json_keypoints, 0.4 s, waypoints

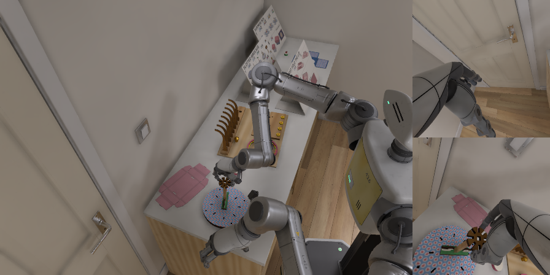R 594 -142 214, 0 0 -100, 89 -46 0, 33, tips 13 15 134, 17 79 135, 7 49 67, -11 46 60. L 569 250 414, 0 0 -100, -96 -29 0, 104, tips 9 10 133, 25 -112 135, 6 -113 135, -11 -113 131. Base. Camera 531 625 1310, 11 -68 -73, -99 -8 -7
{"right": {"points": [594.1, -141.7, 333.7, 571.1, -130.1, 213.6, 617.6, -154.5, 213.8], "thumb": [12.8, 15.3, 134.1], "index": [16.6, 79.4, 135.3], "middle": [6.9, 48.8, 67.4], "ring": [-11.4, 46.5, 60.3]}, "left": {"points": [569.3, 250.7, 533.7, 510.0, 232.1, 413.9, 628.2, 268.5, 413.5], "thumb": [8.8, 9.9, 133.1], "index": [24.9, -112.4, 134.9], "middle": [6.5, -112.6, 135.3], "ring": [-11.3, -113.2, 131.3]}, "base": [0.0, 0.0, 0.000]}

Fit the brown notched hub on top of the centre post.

{"right": {"points": [596.2, -135.1, 332.9, 580.0, -126.7, 212.8, 613.3, -144.2, 213.0], "thumb": [14.8, 33.5, 131.9], "index": [17.6, 62.6, 132.2], "middle": [6.9, 48.9, 67.3], "ring": [-11.5, 46.5, 60.3]}, "left": {"points": [569.5, 250.5, 533.9, 510.1, 231.9, 414.1, 628.3, 268.2, 413.7]}, "base": [-0.1, 0.1, 0.000]}
